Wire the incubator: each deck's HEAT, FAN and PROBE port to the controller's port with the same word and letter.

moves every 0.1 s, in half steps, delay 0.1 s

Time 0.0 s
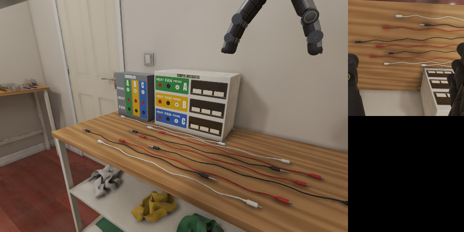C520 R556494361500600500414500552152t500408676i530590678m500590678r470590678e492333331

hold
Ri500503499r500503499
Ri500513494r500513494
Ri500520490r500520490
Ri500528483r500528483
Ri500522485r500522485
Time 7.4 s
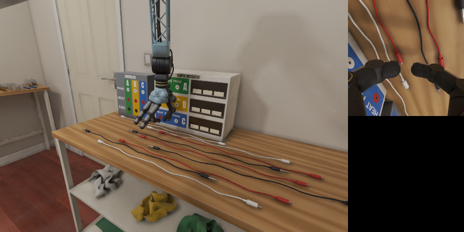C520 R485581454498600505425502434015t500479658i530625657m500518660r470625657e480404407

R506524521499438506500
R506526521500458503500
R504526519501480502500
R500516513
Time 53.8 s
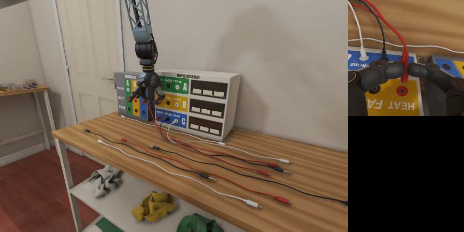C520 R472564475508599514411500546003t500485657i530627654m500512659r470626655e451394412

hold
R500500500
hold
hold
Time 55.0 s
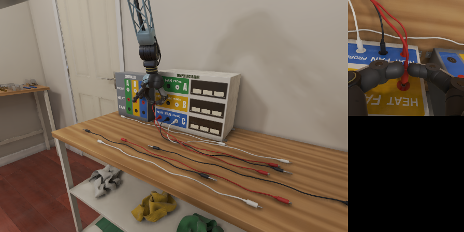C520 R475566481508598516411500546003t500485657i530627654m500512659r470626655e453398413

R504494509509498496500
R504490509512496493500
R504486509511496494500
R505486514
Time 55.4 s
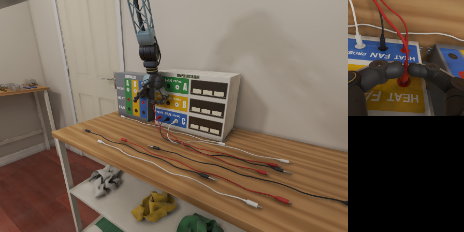C520 R476566482510598520411500545004t500485657i530627654m500512659r470626655e452398413

R508488517504498499500
R510490520
R509492518502498499500
R509490518i500499501
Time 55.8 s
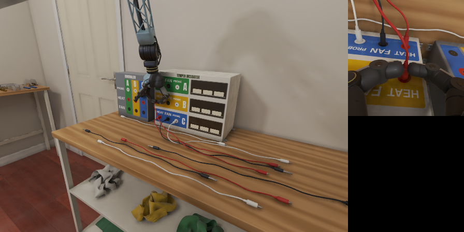C520 R477565483510597522410500543004t500485658i530627654m500512660r470626655e452397413

hold
R506492515
R503496510r500499501
R502498506
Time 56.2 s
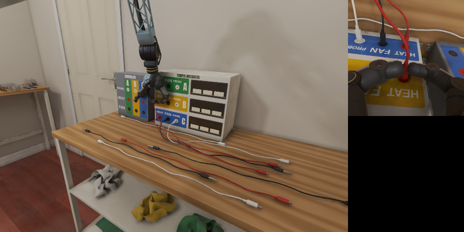C520 R477565483510597521410500543004t500485658i530626655m500512660r470626655e452398413

hold
hold
R501498504t500516490m500474483r500500501
R500498503t500506497m500490495
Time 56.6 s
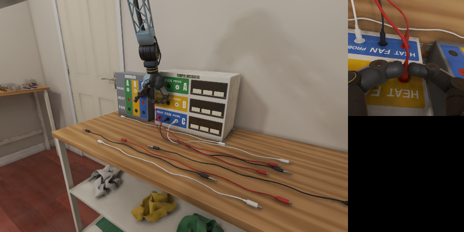C520 R477565483511597522410500543004t500485658i530626655m500512660r470626655e452397413

Rt500499500m500499500
R499494498m500501500r500502498
R492476486500498500500t500499500r500501499
R485458466498492501500m500501499
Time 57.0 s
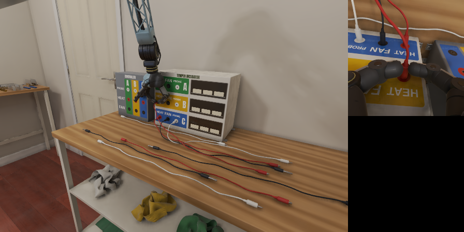C520 R476564483511597523410500543007t500483659i530626655m500513661r470626655e452397413

R476454441497472502500t500497500m500503500r500499501
R474468419494452502500t500496499i500499501m500505500r500499501
R487496410492438503500r500499501
R503522410491432502500m500503500r500499501
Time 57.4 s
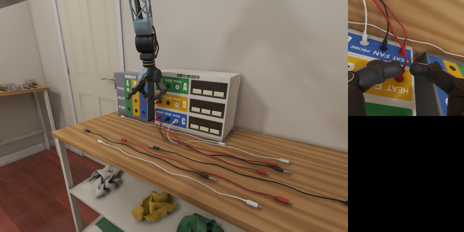C520 R471556470505597522402501520012t500481658i530626656m500516660r470626656e457385407

R516538415491428502500t500499500i500499501
R521542422491428502500
R524542425490430500500e590530477
R524544425492430499500e574532482
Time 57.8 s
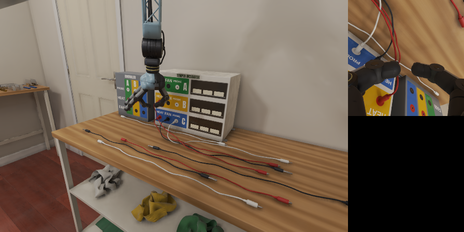C520 R474564453495599516405501469016t500479658i530625657m500518660r470625657e477386401

R521544424493430498500e562532483
R523546420492430496500
R525550416494432495500
R525554416494438495500
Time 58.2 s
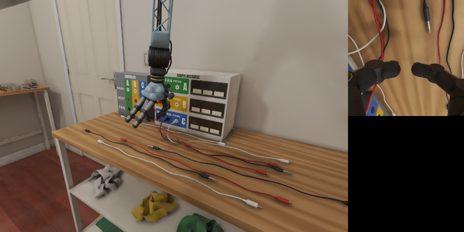C520 R479573437492599507433500426016t500479658i530625657m500518660r470625657e490393398

R520556423495458496500
R518550437498478497500
R512540453
R508530467500498500500
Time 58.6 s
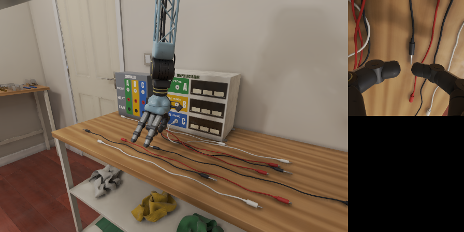C520 R483584422493600503455500411016t500479658i530625657m500518660r470625657e493400399

R505516484
R504504495
hold
hold
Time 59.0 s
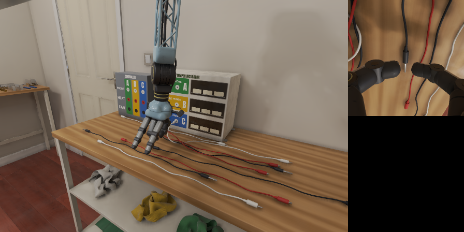C520 R484587418493600503455500411016t500479658i530625657m500518660r470625657e493403401

R498526501499492498500
R500550503499486498500
R498562501499486498500
R501554502500492500500
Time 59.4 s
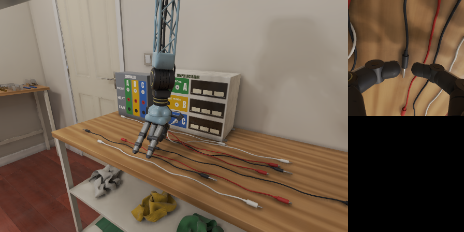C520 R484594419494600502461500408016t500479658i530625657m500518660r470625657e492408403

R499542498
R500528500
R498514501502500499500
hold
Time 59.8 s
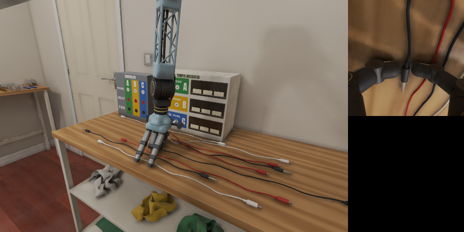C520 R484602419493600502463499407015t500480657i530625657m500518659r470625657e492417405

hold
R500504500
Rt500501501m500500501
Rt500504501m500496501
R500506500
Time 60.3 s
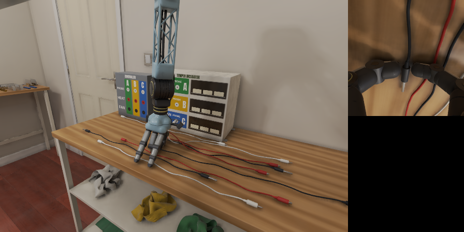C520 R484602419494600503463500407014t500480657i530625657m500518659r470625657e490417406

Rt500504501m500496501
Rt500498501m500501501
Rt500506497i500496503m500488494r500497502
Rt500513492i500493506m500477485r500494505
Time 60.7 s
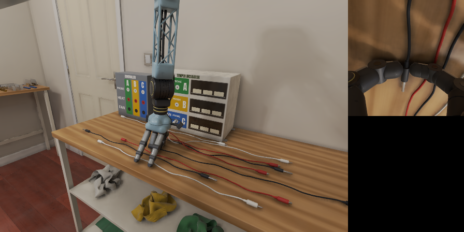C520 R484602419494600503463500407009t500483657i530625657m500515659r470625657e490417406

Rt500519488i500493506m500470478r500492506
Ri500492506m500472480r500492506
Rt500520488m500471480r500492506
Ri500492506r500492506
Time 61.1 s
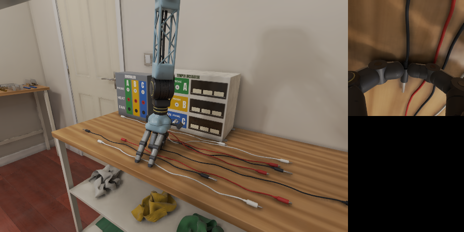C520 R484602419494600501463499407004t500484656i530622659m500512657r470618662e491418405

R501506502i500492506r500492506
Rr500492505
R501498502
R502488499i500492506r500492505
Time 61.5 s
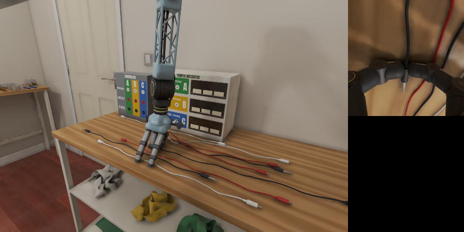C520 R484602419493600501463498407004t500485656i530620661m500512658r470615664e492418404

R503472500i500492506m500470479r500492505
R503462498i500492505r500492505
R503462498503498500500i500492505r500492505
R503470498i500492505r500492504
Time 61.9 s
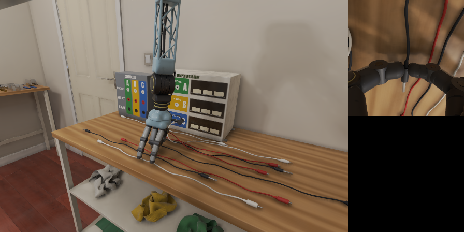C520 R484596418494600502463500407004t500485656i530610668m500512658r470605670e491413404

R503482500i500492505r500492504
Ri500492504r500493504
Ri500492504
Ri500493504
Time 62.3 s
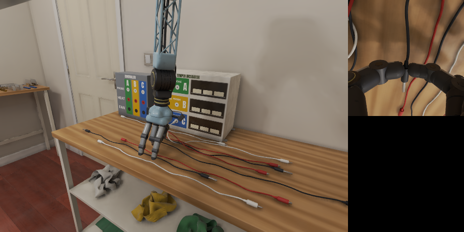C520 R485593418493600503464500407004t500485656i530600673m500512658r470597675e492409402

Ri500509496r500509496
Ri500520488r500520488
Ri500520487r500520488
Ri500519486r500519487
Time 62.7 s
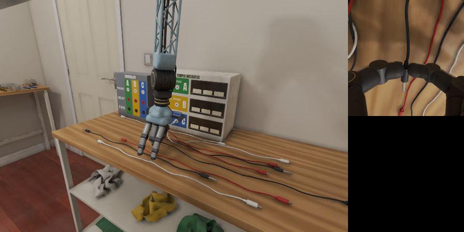C520 R485593418493600503464500407004t500485656i530610668m500512658r470608670e493409402

Ri500513489r500515488
Ri500508493
hold
Ri500504496
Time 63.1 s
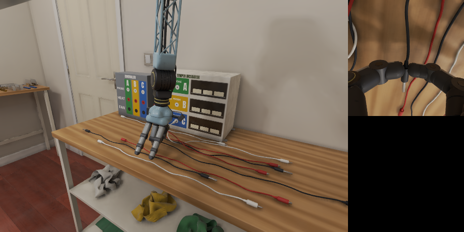C520 R485593418493600503464500407004t500485656i530623658m500512658r470625657e493409402

hold
hold
R500474500497504500500
R499448506497512500500
R498432517495530504500
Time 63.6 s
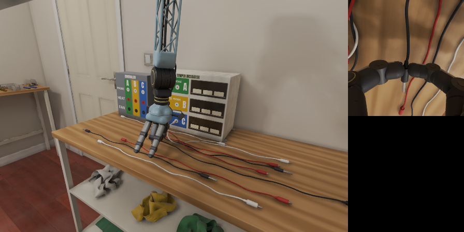C520 R485590419494600502462499407004t500485656i530624658m500512658r470626656e493407402

R493432528492550506500e537450460
R495440536489562508500
R490450543489564508500
R489460546490564510500
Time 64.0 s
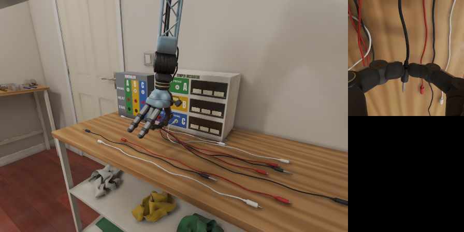C520 R483576425490599499432492427004t500485656i530624658m500512658r470626655e498397395

R492466549493562510500
R493470548494562512500
R490472547495562514500
R489474548498564514500
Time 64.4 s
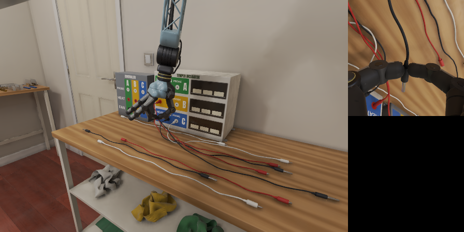C520 R481569435482598500408483466004t500485656i530624658m500512658r470626655e503394390

R490478550500564513500
R491478554500562513500
R490480557502562513500
R494484562505562514500
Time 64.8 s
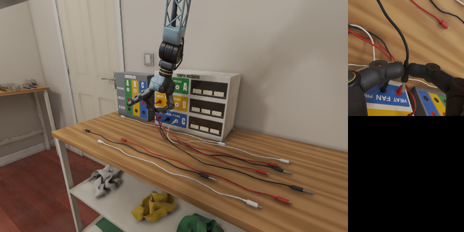C520 R479564446475596509404474510004t500485656i530624658m500512658r470626655e506394388

R500490567504560512500
R510500567504544509500
R514510562504526505500
R518516547
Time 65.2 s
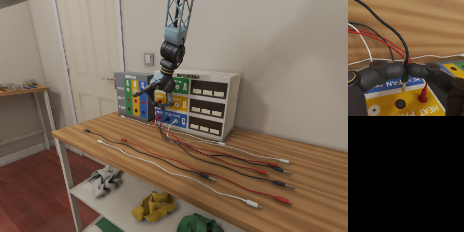C520 R480563460473594521417466544004t500485656i530624658m500512658r470626655e507396388

R514514532
R509508516
hold
hold
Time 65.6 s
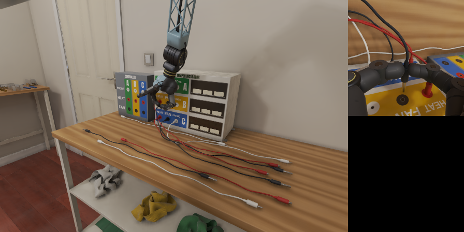C520 R482565466473594522418466546004t500485656i530624658m500512658r470626655e507401390

R499500498
R501500502500502500500
R504500509
R510498517e495504506
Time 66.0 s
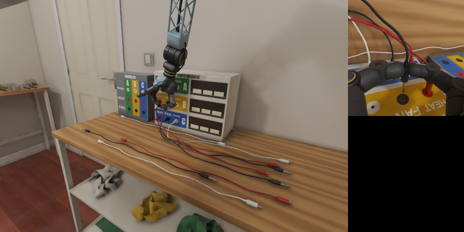C520 R482565466474594522418466546004t500485656i530624658m500512658r470626655e507401390

R512498519e495506506
R510498517e497502502
R507500512e500506503
R507500512e498502501
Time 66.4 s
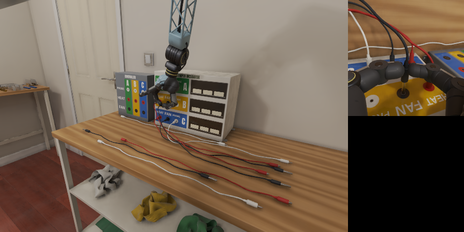C520 R484565470473594522418466546004t500485656i530624658m500512658r470626655e507403391

R507500510e498502501
R506500508e498502501
R503500508503502500500e500502500
R503500508504502499500e498500501
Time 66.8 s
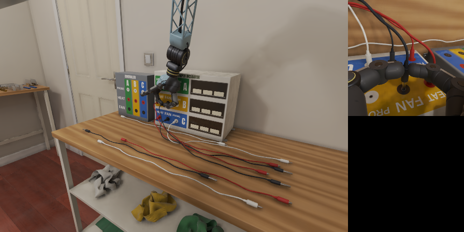C520 R486565472474594523418466546004t500485656i530624658m500512658r470626655e506404392

R506496508506502495500e503498498
R508494511511504494500e505492494
R512494513514504492500e507494492
R513494518517502490500e508494491
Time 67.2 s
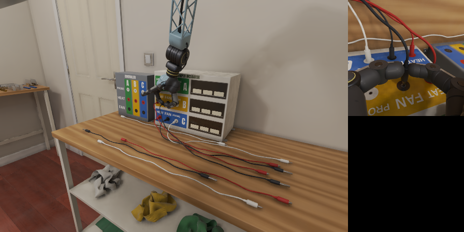C520 R487565473476593528418465546004t500485656i530624658m500512659r470626655e507403391

R512494519520500490500e513500490
R510492517518498491500e516500488
R513492518514498492500e513502490
R513492520511498494500e508502494
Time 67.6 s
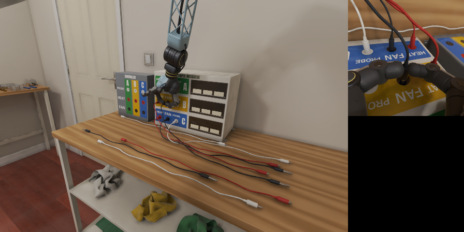C520 R488565476482591538416465542004t500484657i530624658m500512659r470626655e509403389

R513492520
R510490517
R509490516i500503497r500502497
Rr500504496
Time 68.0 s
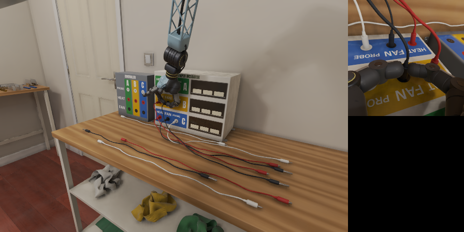C520 R489565477483590540415465540004t500484658i530624658m500512659r470627655e510404389

R506494511r500504495
R503498508r500505495
R502498506
hold
Rr500497503
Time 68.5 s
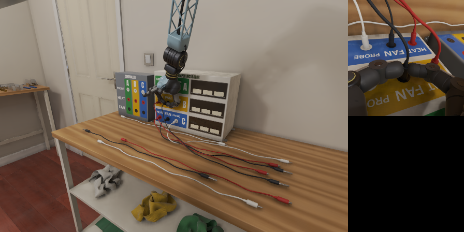C520 R489565477483590541415465540004t500484658i530624658m500512659r470630652e510404389

hold
R504498505t500515490i500502498m500477484r500497503
R502498503t500505497i500501499m500491496r500501499
R501498502t500499500i500501500m500499500r500503497
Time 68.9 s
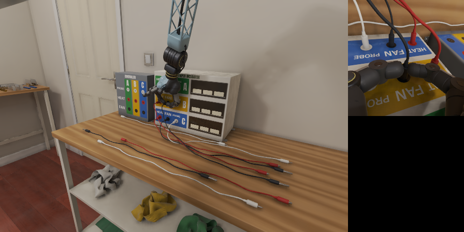C520 R489565477483590541415465540004t500484658i530624658m500512659r470628654e510404389

Rm500501500
R500496497t500499500i500501499r500502498
R500480483i500500501
R494464465t500497499i500501500m500502499
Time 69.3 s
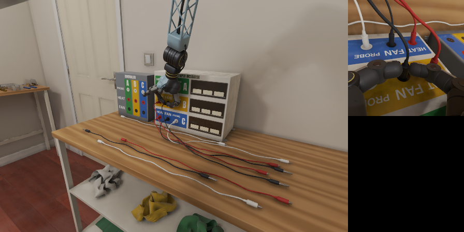C520 R489564477483589541415466540008t500482658i530624657m500514660r470630651e510403388

R478456444495504496500t500496500m500505500r500499501
R459464438490508493500t500497500r500496504
R445482464486510491500i500501499r500496504
R444502492486510491500r500496504
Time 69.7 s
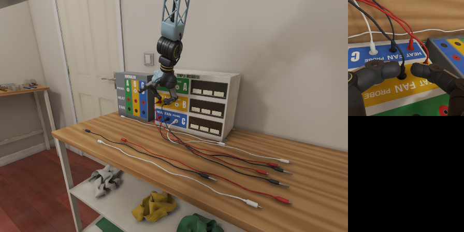C520 R483556466487591538416470544015t500479658i530624658m500518659r470628653e505391387

R446510508487510492500
R446510511487510492500
R444510512487510492500r500499501
R446512515487510492500
